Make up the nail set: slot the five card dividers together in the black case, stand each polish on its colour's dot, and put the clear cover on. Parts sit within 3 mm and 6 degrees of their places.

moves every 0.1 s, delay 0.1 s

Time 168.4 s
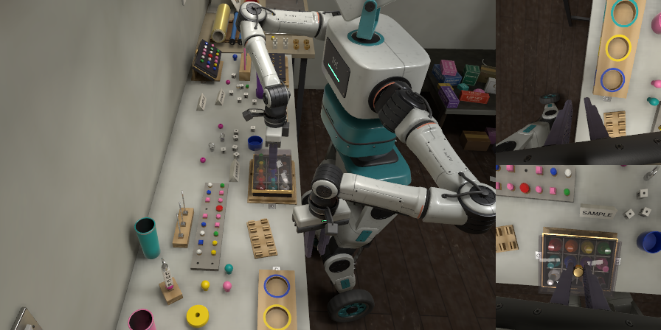C543 R520737501501600500509500600033e500641568 L544730409500600500403500476025e616661389

R500500500
R500494500
R500483500
R498475507
R495473518
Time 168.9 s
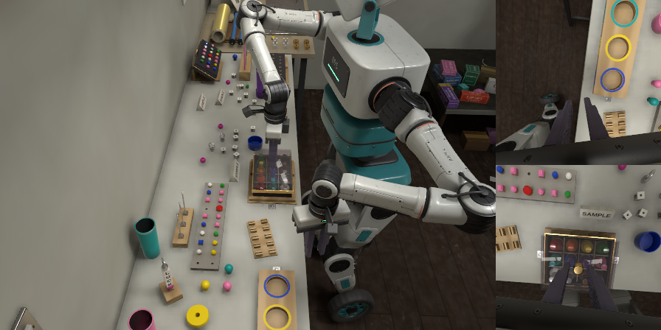C543 R519731502501600500509500600035e500638570 L544730409500600500403500476025e616661389

R490479531
R486491543
R485501550e503497551
R485504552e507498552
R484503551e511501552
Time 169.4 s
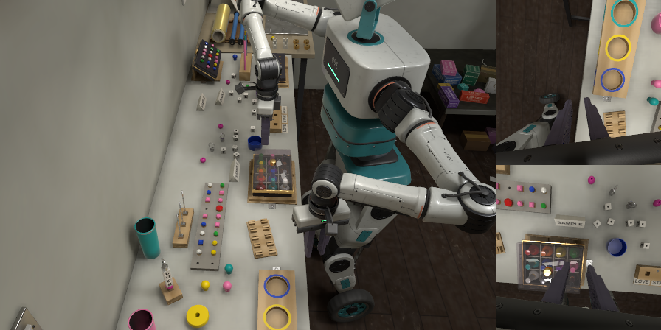C543 R512726522501600500509500600035e500635590 L544730409500600500403500476025e617661389

R484503551e514505551
R484503551e518505550
R484504551e522505548
R484504551e525507546
R485503551e528509544
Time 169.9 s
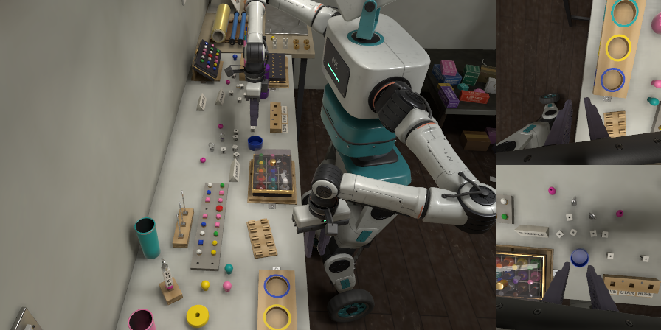C543 R503728550501600499509500600035e509637619 L544730409500600500403500476025e617661389

R484503551e530510540
R484503551e531509535
R484503551
R484503550
R486503544
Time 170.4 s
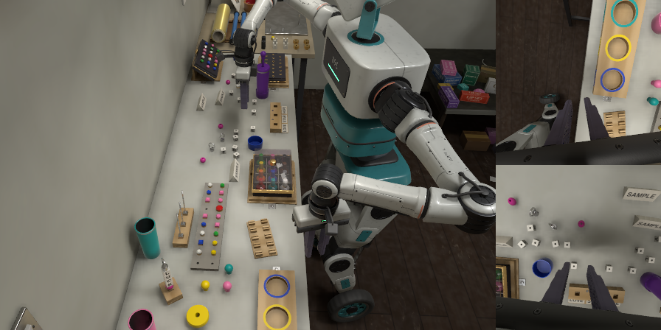C543 R493730581501600499509500600035e529644644 L544730409500600500403500476025e617661389

R489503535
R493502523
R497501510
hold
R500499500500500500500
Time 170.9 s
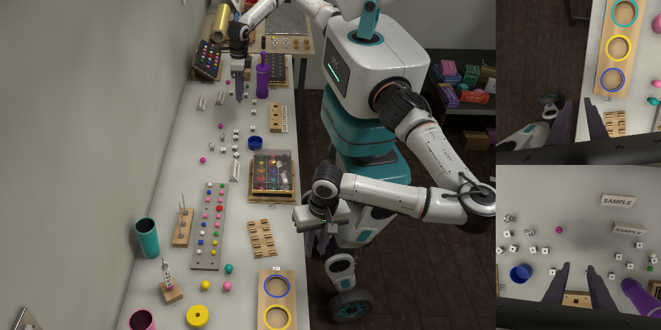C543 R489730592501600500509500600035e535647649 L544730409500600500403500476025e617661389

hold
hold
R500500499
hold
hold
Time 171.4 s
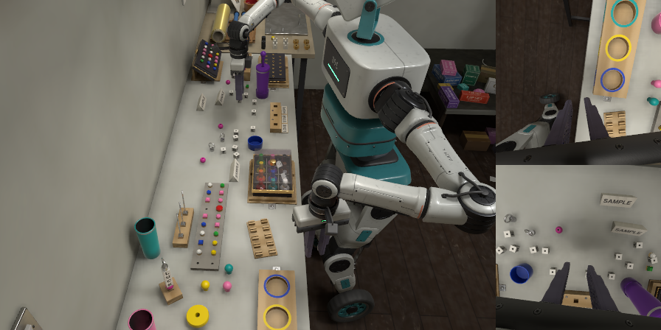C543 R489730591501600500509500600035e535647649 L544730409500600500403500476025e616661389

hold
hold
hold
hold
hold
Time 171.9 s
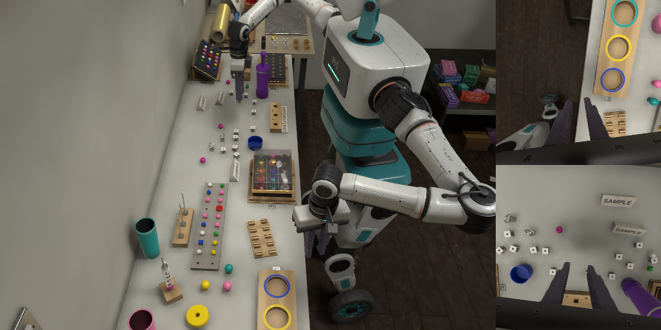C543 R489730591501600500509500600035e535647649 L544730409500600500403500476025e616661389

hold
hold
hold
hold
hold
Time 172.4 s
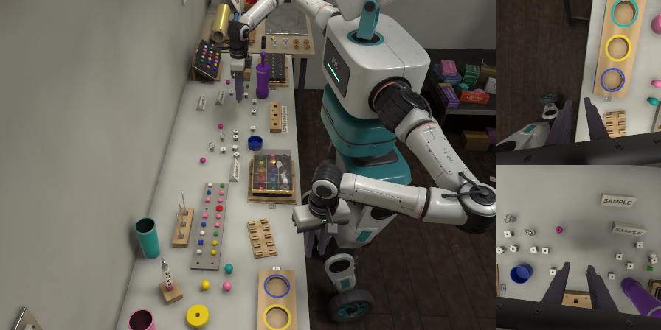C543 R489730591501600500509500600035e535647649 L544730409500600500403500476025e616661389

done
